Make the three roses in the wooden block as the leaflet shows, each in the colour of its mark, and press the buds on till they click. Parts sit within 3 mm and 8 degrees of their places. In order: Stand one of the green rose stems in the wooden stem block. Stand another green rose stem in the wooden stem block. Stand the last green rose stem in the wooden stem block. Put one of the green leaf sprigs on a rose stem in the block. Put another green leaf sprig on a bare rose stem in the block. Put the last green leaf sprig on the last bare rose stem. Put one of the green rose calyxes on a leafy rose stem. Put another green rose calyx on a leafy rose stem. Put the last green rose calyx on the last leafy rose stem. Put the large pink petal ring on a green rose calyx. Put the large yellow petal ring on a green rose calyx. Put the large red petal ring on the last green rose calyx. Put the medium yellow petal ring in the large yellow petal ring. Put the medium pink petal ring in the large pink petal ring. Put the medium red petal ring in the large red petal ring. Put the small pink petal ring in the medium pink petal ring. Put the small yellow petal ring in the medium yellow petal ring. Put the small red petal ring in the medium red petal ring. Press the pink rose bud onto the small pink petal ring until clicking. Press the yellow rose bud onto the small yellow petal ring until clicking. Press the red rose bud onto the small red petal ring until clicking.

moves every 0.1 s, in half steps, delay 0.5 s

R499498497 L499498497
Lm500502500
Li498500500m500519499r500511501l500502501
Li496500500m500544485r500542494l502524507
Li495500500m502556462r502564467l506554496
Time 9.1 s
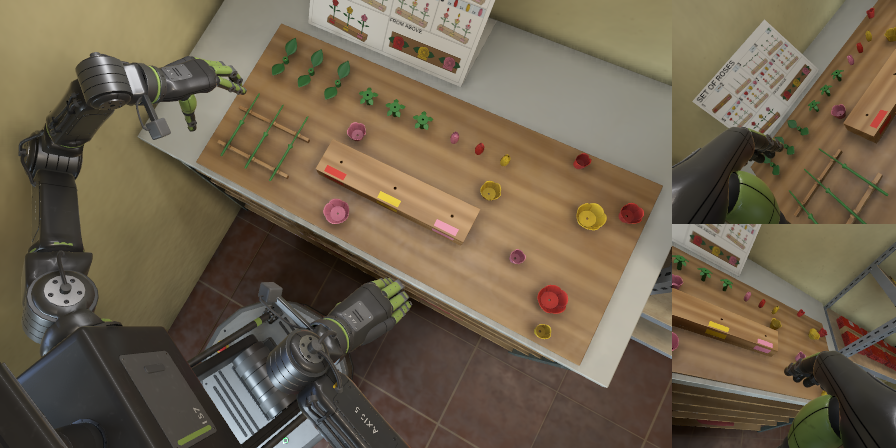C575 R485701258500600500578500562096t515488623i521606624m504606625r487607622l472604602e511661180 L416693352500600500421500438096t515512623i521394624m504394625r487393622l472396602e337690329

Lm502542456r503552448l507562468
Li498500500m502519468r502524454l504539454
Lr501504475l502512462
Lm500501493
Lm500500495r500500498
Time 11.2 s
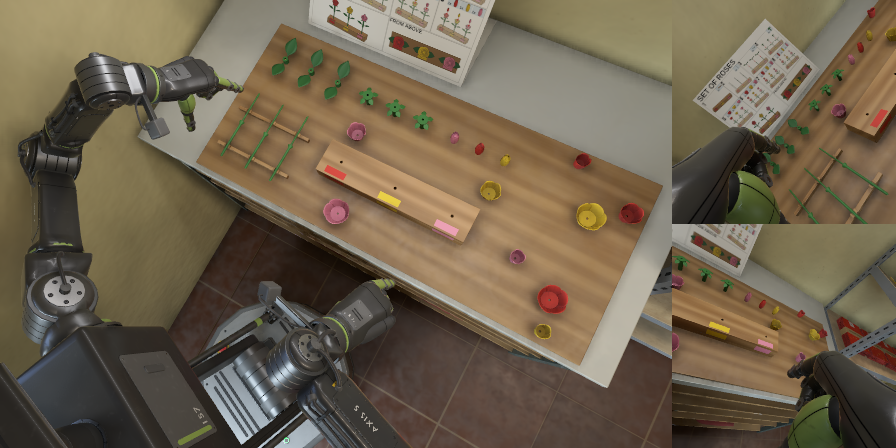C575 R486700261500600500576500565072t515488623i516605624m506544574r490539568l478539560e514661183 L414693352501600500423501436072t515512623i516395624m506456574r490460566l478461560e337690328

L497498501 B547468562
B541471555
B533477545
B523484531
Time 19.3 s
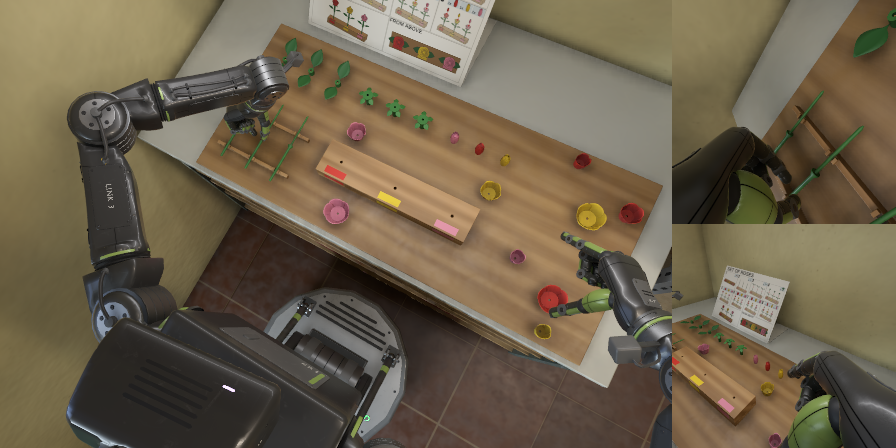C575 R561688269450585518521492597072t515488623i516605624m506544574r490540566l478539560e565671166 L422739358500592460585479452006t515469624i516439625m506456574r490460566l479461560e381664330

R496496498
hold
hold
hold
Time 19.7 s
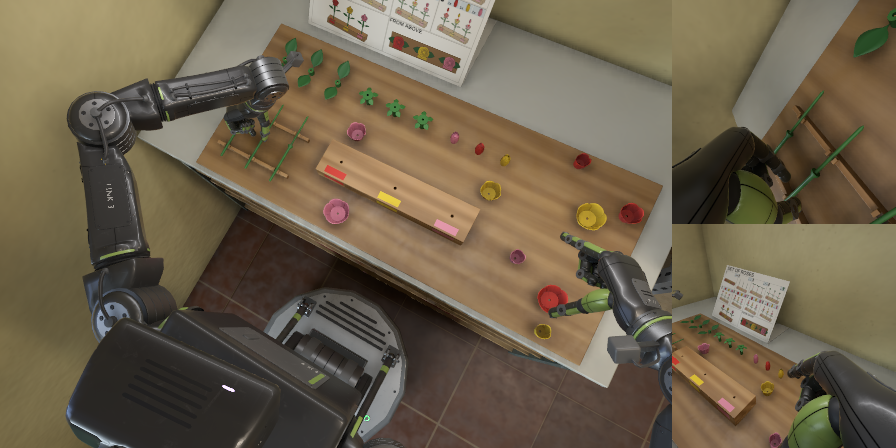C575 R561688269450585518521492597072t515488623i516605624m506544574r490540566l478539560e565671166 L422739358500592460585479452009t515471625i515437625m506456575r490460566l479461559e380664330

L497508501
L496520500
L496528500
L495530502
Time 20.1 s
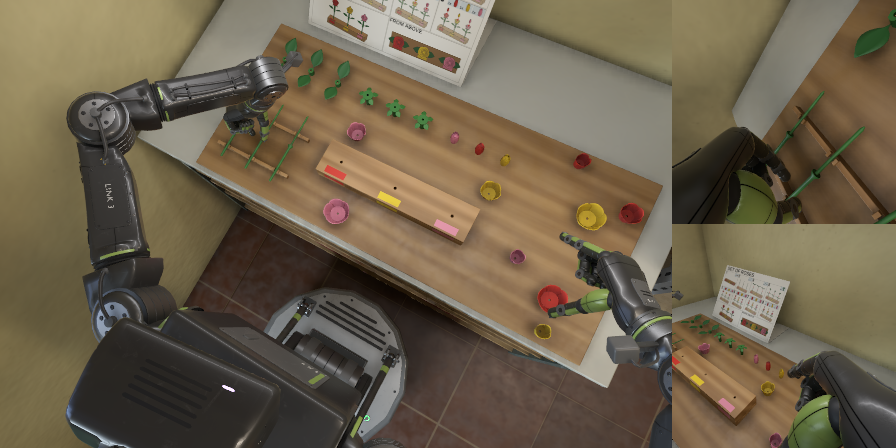C575 R561687269450585518521492597072t515488623i516605624m506544574r490540566l478539560e565671166 L422740358500592460585479452009t515471625i515437625m506456575r490460566l479461559e380664330

L496526500e512504503
Re500498500 L498520499e510504502
L498510499
hold
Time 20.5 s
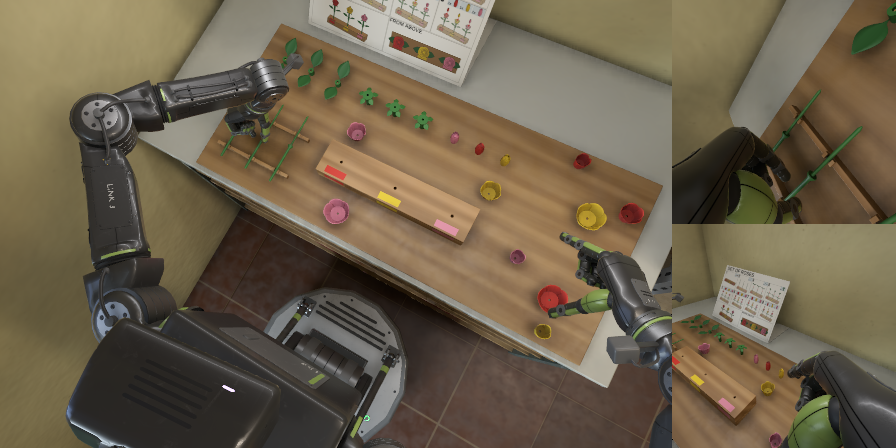C575 R561688269450585518521492597072t515488623i516605624m506544574r490540566l478539560e565671166 L421745359500592460585479452009t515471625i515437625m506456575r490460566l479461559e381666331

hold
Lt500493499i500504500
hold
Li500504500
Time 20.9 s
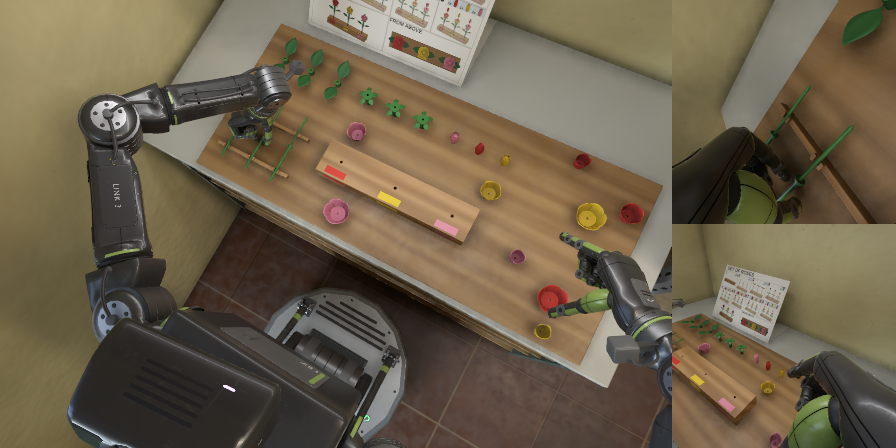C575 R561687269450585518521492597072t515488623i516605624m506544574r490540566l478539560e565670166 L421749359500592460585479452009t515471625i515437625m506456575r490460566l479461559e382667331

Lt500496500i501504500
Li501504500
Lt500497500i501504500
L498498499t500502500i500504500
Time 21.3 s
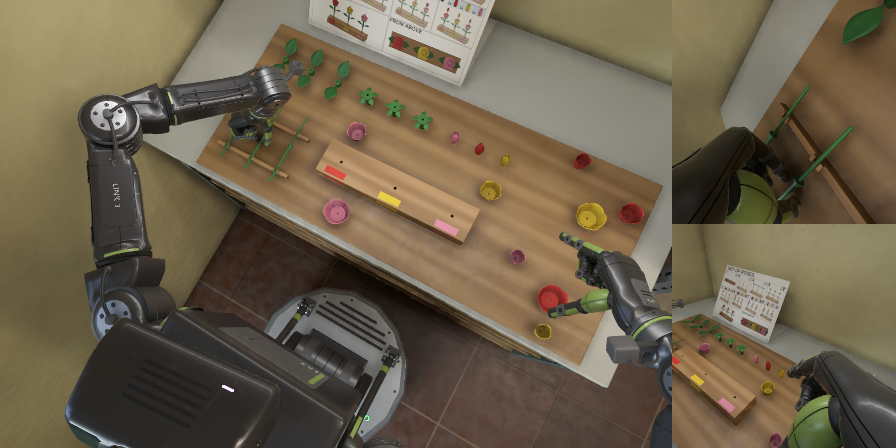C575 R561688269450585518521492597072t515488623i516605624m506544574r490540566l478539560e565670166 L421749359500592461585479452003t515466624i515439625m506456575r490460566l479461559e382667331

Li500504500
Li500505500
Lt500496499i500502499m500500499r500500499
Lt500494499i500502499m500500497r500500498l500500498
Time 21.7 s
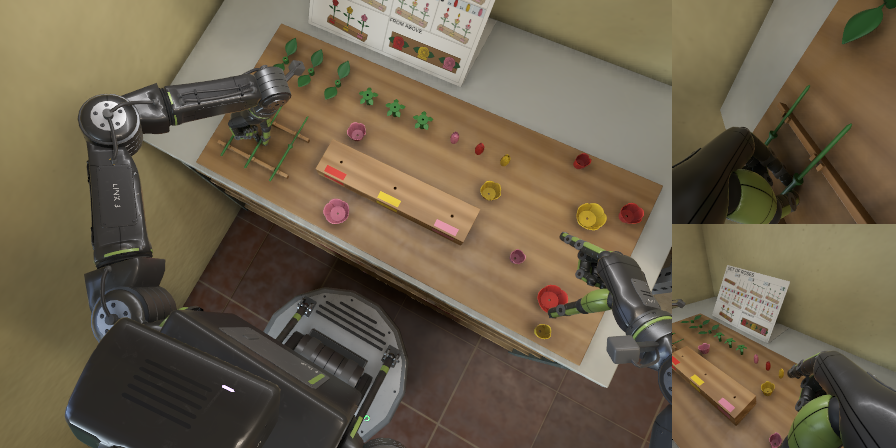C575 R561688269450585518521492597072t515488623i516605624m506544574r490540566l478539560e565670166 L421749359500592461585479452000t515463624i517444625m506456575r490460566l479461559e382667331

Lt500493499i501504498r500500497
Li500502499m500500497l500500498
Lm500500497r500499498l500499498
Lr500499498
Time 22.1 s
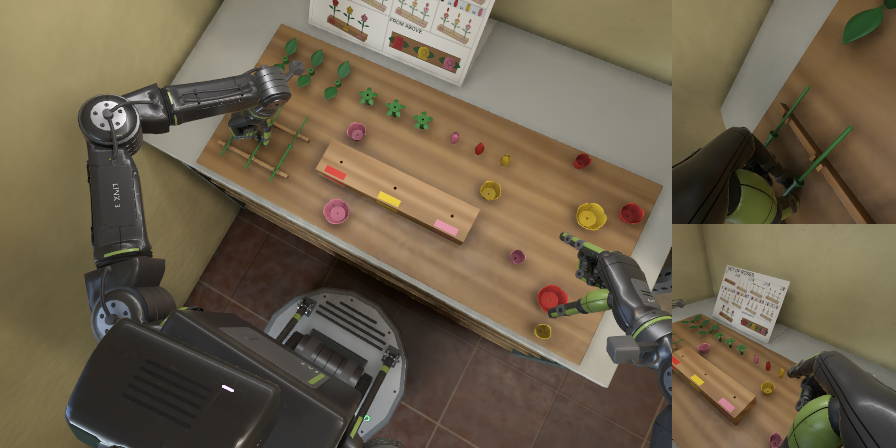C575 R561688269450585518521492597072t515488623i516605624m506544574r490540566l478539560e565670166 L421748359500592461585479452000t515466624i516447626m506456575r490460566l479461559e382667331

L498496499
L501482498
L504466495501502498500
L518454488507508488500
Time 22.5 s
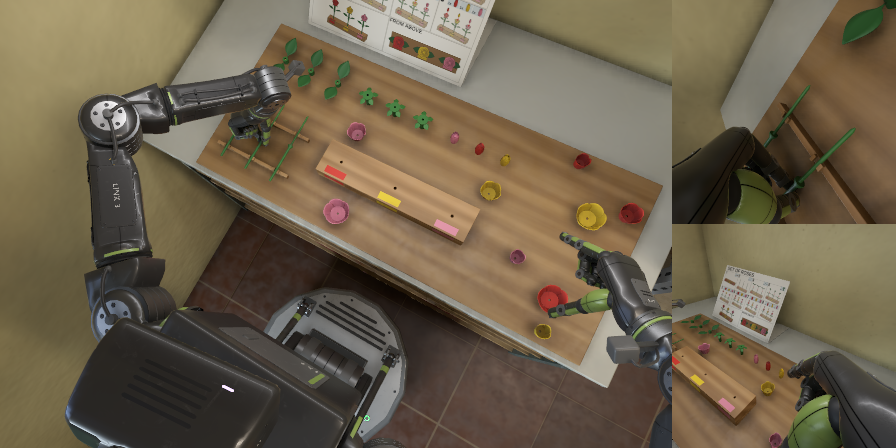C575 R561688269450585518521492597072t515488623i516605624m506544574r490540566l478539560e565670166 L421748359500592461585479452000t515465625i517449625m506456571r490460563l479460557e382667331

L534448480513512479500
L549452471515514474500t501493498
L562458465514518471500
L567464463514518471500e492480494
